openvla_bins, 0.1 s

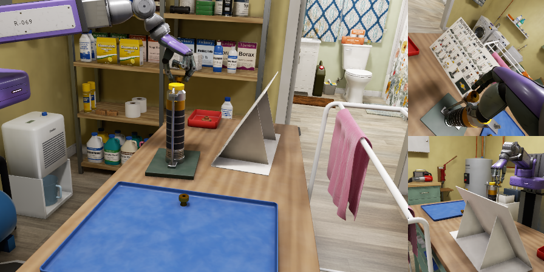R -80 -188 1144, -6 94 33, 99 3 10, 33, tips 15 23 122, 24 71 123, 6 71 123, -8 31 75, -18 31 65. Base. Camera 503, 5 -94 -34

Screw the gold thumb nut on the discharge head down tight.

128 128 128 129 90 115 92 128 128 128 128 128 128 128 128 128 127 128 128 128 129 130 128 128 128
